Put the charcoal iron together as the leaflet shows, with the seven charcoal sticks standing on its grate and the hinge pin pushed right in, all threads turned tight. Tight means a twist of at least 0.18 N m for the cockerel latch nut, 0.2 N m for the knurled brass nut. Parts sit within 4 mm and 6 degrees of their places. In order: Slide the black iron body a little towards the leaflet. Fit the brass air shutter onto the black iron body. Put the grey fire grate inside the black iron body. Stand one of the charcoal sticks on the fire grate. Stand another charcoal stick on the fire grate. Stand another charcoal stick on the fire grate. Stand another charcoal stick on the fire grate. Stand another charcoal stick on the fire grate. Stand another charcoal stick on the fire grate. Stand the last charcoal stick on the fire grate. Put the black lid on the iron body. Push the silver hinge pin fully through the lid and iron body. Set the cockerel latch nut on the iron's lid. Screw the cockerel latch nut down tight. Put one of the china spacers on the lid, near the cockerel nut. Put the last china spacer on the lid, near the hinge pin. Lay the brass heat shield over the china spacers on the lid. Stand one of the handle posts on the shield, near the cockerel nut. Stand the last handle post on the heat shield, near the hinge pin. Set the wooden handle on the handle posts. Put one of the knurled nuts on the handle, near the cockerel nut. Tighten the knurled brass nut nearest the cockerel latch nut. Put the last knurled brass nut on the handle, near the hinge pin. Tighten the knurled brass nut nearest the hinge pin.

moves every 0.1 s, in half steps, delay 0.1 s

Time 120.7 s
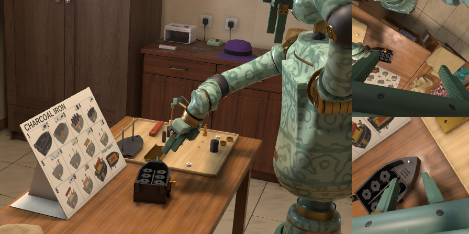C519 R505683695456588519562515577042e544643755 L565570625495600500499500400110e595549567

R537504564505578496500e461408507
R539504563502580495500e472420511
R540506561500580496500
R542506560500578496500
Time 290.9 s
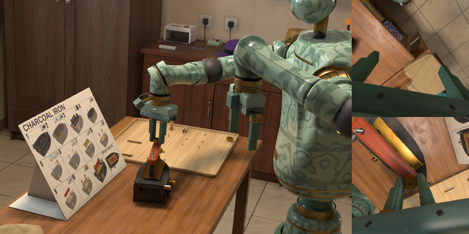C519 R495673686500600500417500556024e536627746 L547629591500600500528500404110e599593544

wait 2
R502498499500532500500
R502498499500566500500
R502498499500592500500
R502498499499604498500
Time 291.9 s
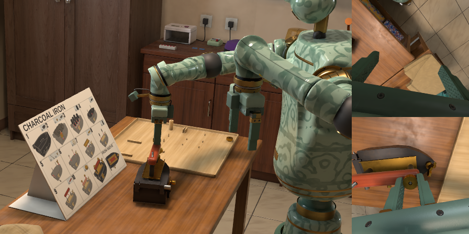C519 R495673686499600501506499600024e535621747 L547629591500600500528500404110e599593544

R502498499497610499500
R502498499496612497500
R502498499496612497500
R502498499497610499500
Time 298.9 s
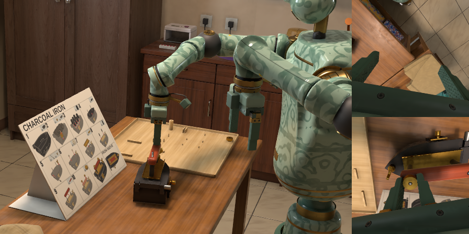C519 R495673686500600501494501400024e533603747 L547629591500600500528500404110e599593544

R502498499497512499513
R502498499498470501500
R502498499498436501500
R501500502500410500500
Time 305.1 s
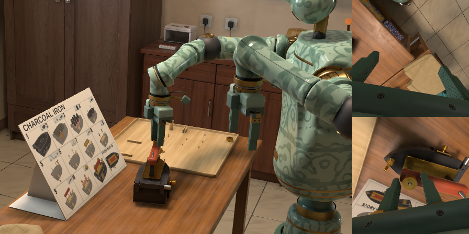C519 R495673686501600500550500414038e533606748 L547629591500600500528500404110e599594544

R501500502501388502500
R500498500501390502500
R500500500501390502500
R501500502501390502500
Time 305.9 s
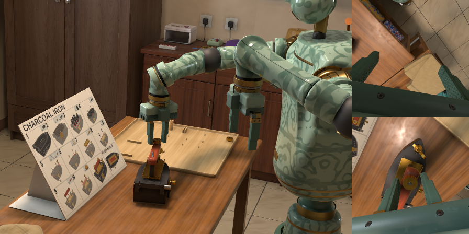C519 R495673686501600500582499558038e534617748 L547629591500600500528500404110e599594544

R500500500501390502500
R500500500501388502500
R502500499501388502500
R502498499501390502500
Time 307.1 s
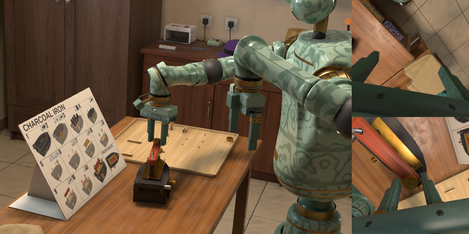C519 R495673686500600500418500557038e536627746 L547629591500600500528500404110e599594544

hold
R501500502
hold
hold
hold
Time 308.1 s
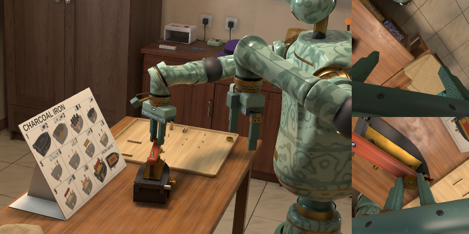C519 R495673686500600501439499579024e536626746 L547629591500600500528500404110e599594544

R503500501497604499500
R502500499499606498500
R502500499497606499500
R502500499497606499500
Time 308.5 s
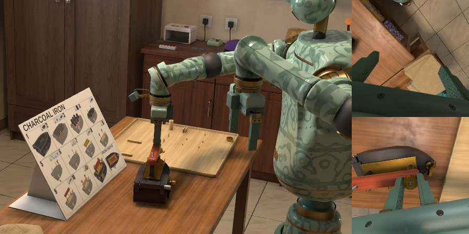C519 R495673686499600501511499599024e535622747 L547629591500600500528500404110e599594544

R502500499497606499500
R502500499497606499500
R502500499497606499500
R502500499497606499500
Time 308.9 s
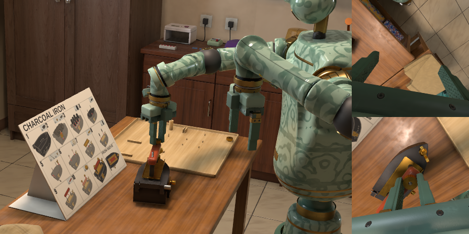C519 R495673686500600501578499562024e534618748 L547629591500600500528500404110e599594544

R502500499497606499500e497474504
R502500499497606499500
R502500499497606499500
R502500499497606499500
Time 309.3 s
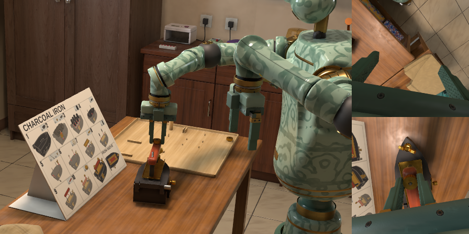C519 R495673686500600500599500489024e533613748 L547628591500600500528500404110e599593544

R502500499497606499500
R502500499498606496500
R502500499498604496500
R502500499497606499500
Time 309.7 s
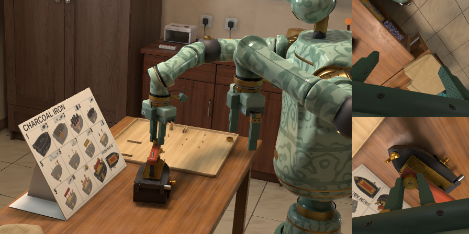C519 R495673686500600501562501422024e533608748 L547629591500600500528500404110e599593544

R502500499497606499500
R502500499496600497500
R502500499497572499500
R500500500500496500500
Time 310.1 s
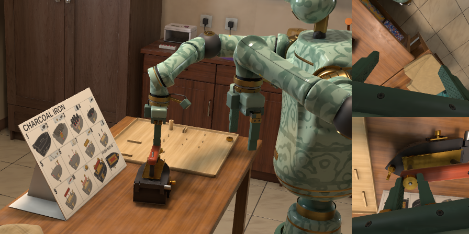C519 R495673686500600501494501400024e533604747 L547629591500600500528500404110e599593544

hold
hold
R500498500
hold
hold
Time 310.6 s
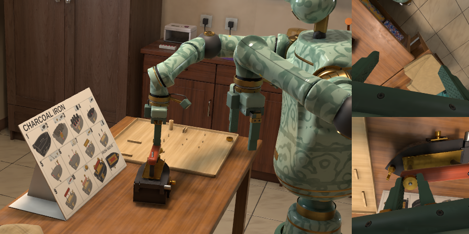C519 R495673686500600501501501400024e533604747 L547629591500600500528500404110e599593544

R500498500500510500500
R500498500500524500500
R500498500500536500500
R500498500500540500500
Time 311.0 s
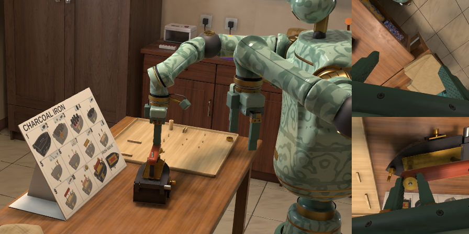C519 R495673686500600501491501400024e533604747 L547628591500600500528500404110e599593544

R500498500500530500500
hold
hold
R500498500498504501513
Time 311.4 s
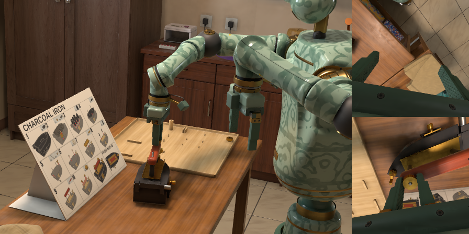C519 R495673686500600501476501403024e533602746 L547629591500600500528500404110e599593544

hold
R500498500500504500500
hold
hold
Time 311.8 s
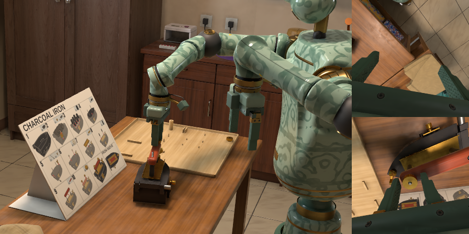C519 R494673686500600501475501403037e533602746 L547628591500600500528500404110e599593544

R503484501
R504462503
R516446519499498498500
R532444544497496495497
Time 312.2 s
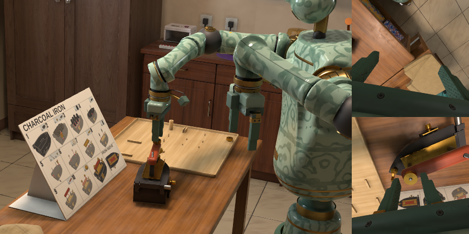C519 R495668687500600501474501403037e533600747 L547629591500600500528500404110e599593544

R550468572497496490500
R563506590498494486500
R569532598497494484500
R570540600497494484500
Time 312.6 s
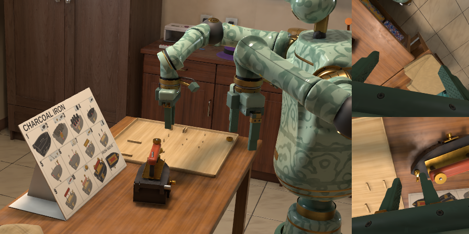C519 R506665703507600499478500402034e536595764 L547629591500600500528500404110e599593544

R573540601497492484500
R573538601498492486500
R573538601498494486500
R570540600497494484500
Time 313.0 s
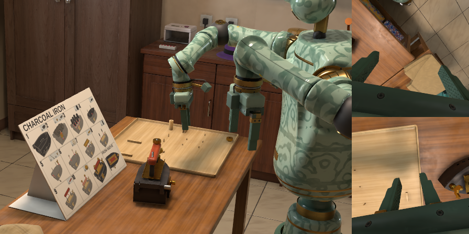C519 R520673724517599496483499401034e545600785 L547629591500600500528500404110e599593544

R570540600497492484500
R571540601499492485500
R573538601499494485500
R570538600498494486500
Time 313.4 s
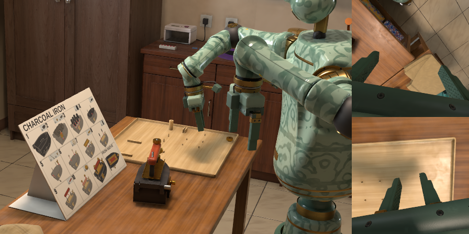C519 R535681745527596495488499401034e560605802 L547629591500600500528500404110e599593544

R571540601499492485500
R571538601499492485500
R570536600499494485500
R570538600499494485500
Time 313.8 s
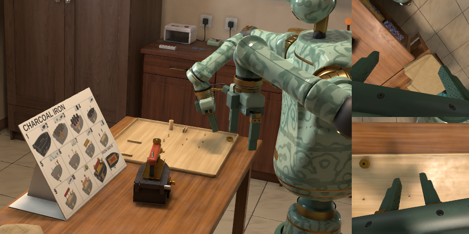C519 R549689766538593495492498400034e578609812 L547629591500600500528500404110e599593544

R566536597500492487500
R562534592500494487500
R551526573499496489500
R536518552499496494500
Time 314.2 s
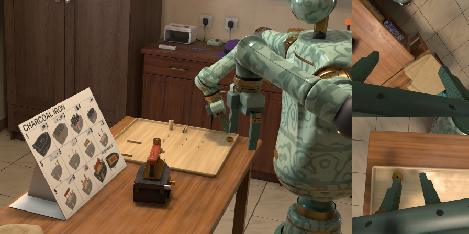C519 R563696786547588495496497400034e592610817 L547628591500600500528500404110e599593544

R520510528
R507502510502498499500
hold
hold
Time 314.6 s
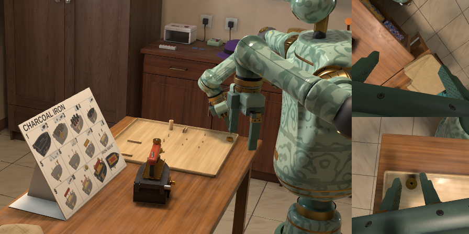C519 R567698792549587496498497400034e596610818 L547628591500600500528500404110e599593544

hold
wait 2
R499502498
hold
R500500500
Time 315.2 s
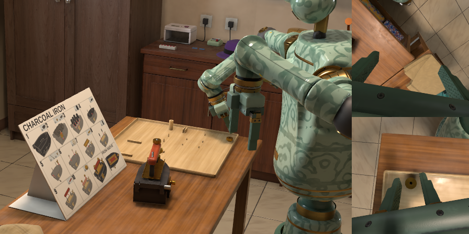C519 R566698791549587496498497400034e596610818 L547628591500600500528500404110e599593544

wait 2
R499518503502502499500
R500538504
R500546504
R499540503
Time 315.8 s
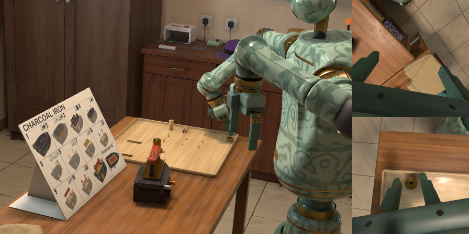C519 R566702792549587497497498400034e593611818 L547628591500600500528500404110e599593544

R501524502
hold
hold
hold
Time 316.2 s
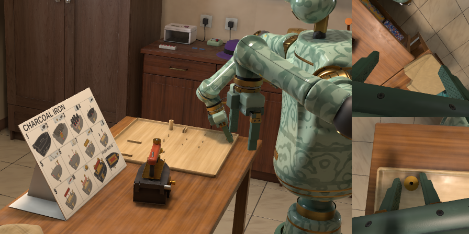C519 R566708792549587497497498400034e591613817 L547628591500600500528500404110e599593544

R500500500500500500478
hold
hold
hold
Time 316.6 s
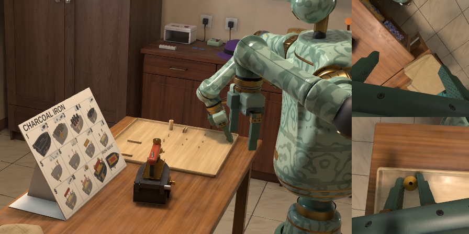C519 R566708792549587497497498400024e591613817 L547628591500600500528500404110e599593544

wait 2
R502476499
R499450494500496500500
R487432473500478500500
R474426450499458498500e468484493
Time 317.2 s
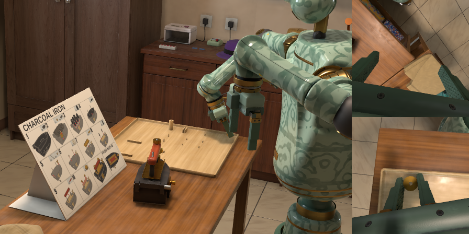C519 R566701791549587498500498400024e593611818 L547628591500600500528500404110e599593544

R463442431501440497500
R455464420502430499500
R452476414500426500500
R450478415500426500500
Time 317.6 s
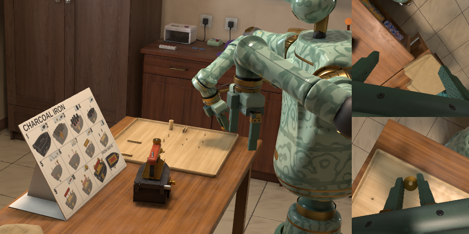C519 R557690776545587520544498410024e581610814 L547629591500600500528500404110e599593544

R449478416500426500500
R448478414500424500500
R448476414499426503500
R447476412499426503500
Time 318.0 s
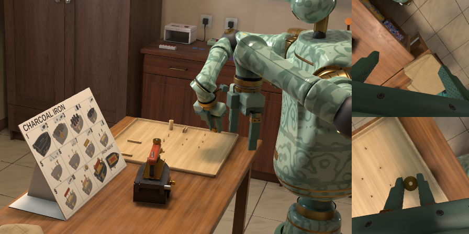C519 R546686758527587541585498448024e559610800 L547629591500600500528500404110e599593544

R447478412500426500500
R446478411500426500500
R445478409499426503500
R445478409499426503500
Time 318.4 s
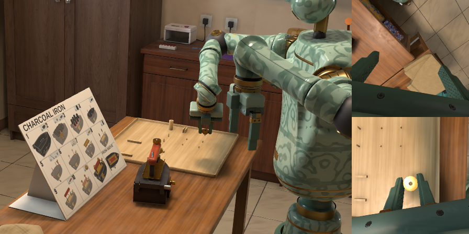C519 R534681739502587549600498500024e544609782 L547629591500600500528500404110e599593544

R444478407498426501500
R445476404498426501500e481526447
R445478404497426504500
R445478404497424504500
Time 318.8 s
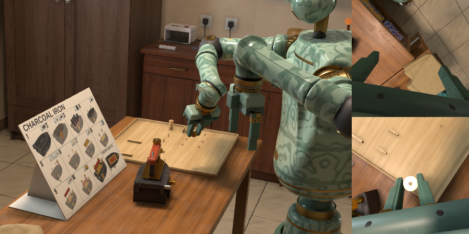C519 R522676718476587542585498553024e537612768 L547628591500600500528500404110e599593544

R445478404498424501500
R447478403498426501500
R448478401497426504500e508562465
R450476400497424504500e510562464
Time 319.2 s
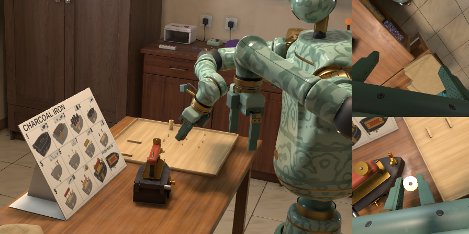C519 R511672696458588523544498590024e536620758 L547629591500600500528500404110e599593544

R451476402497424504500
R451478402497424504500
R452478403497428504500
R458478412496434502500
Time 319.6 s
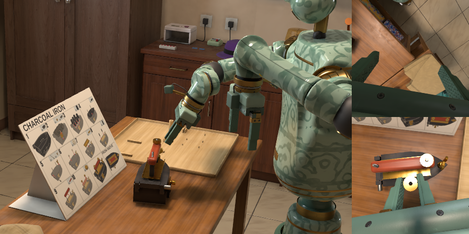C519 R501667675453588497490499600024e537630749 L547628591500600500528500404110e599593544

R468482433496448502500
R479488457497464504500
R488494479498482501500
R496498495
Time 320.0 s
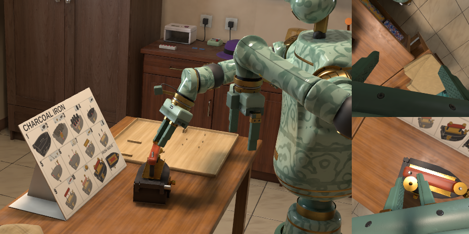C519 R496664661457588480458499591024e537630742 L547629591500600500528500404110e599593544

hold
hold
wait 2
R502500504
hold
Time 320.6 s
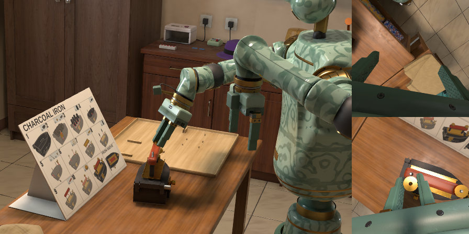C519 R495664661457588480457500590024e537630742 L547629591500600500528500404110e599593544

R501500502
hold
hold
R500498500
R491502495
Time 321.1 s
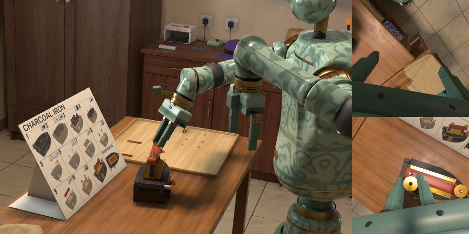C519 R495664662457588480457500590024e537630742 L547629591500600500528500404110e599593544

R482506491
R480506490
R484506490499500503500
R491508495
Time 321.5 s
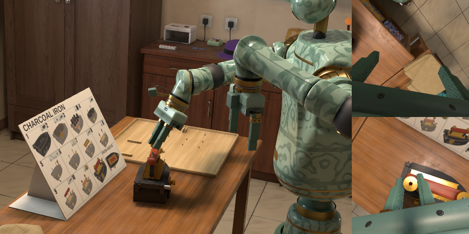C519 R492666660457588480457500590024e537630740 L547629591500600500528500404110e599593544

R497510499
R500510500
R501510502
R501512502
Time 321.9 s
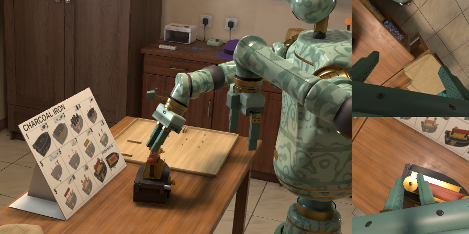C519 R491668659456588480457500590024e537631739 L547629591500600500528500404110e599593544

R501514502
R502514499
R502512499
hold
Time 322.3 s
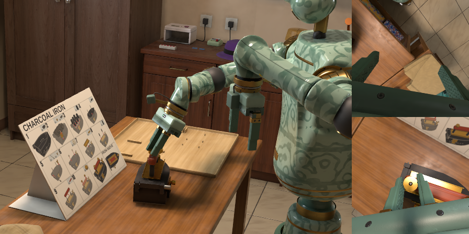C519 R491671659456588480457500591024e538633739 L547629591500600500528500404110e599593544

hold
R500500500
hold
R500500500499500498515
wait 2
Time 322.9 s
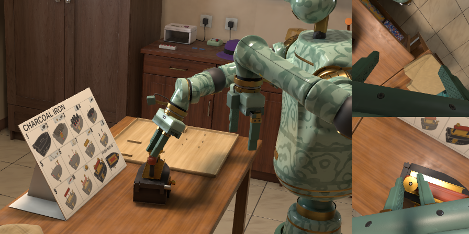C519 R491672659457588480457499590033e538633739 L547629591500600500528500404110e599593544

hold
R501500502500498500500
R503500501505494491500
R503502501511490481500
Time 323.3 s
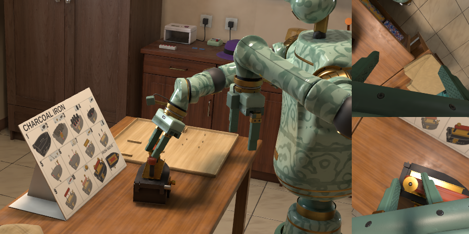C519 R491672659458588480456500590039e538633739 L547629591500600500528500404110e599593544

R503504501518484469500
R503504501526478457500
R504502500529474455500
R505500502526472461500
